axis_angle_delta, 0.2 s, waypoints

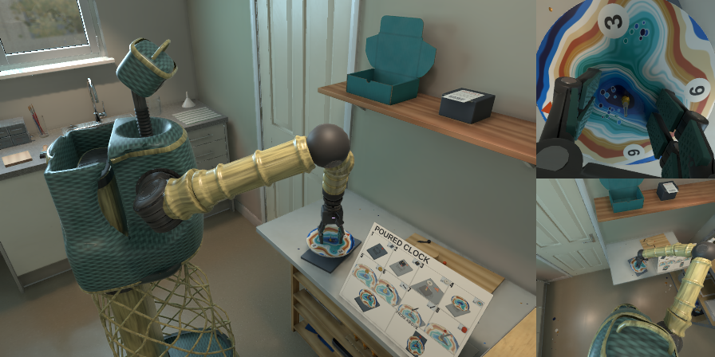R 689 -78 79, 0 1 -100, -96 27 0, 64. Base. Camera 158 -1225 1060, 21 85 -49, 97 -25 -4

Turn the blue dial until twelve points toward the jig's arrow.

position: 0.0 -0.1 -0.2; rotation: 0.00 0.00 1.00 4.0
base: 0.0 0.0 0.0
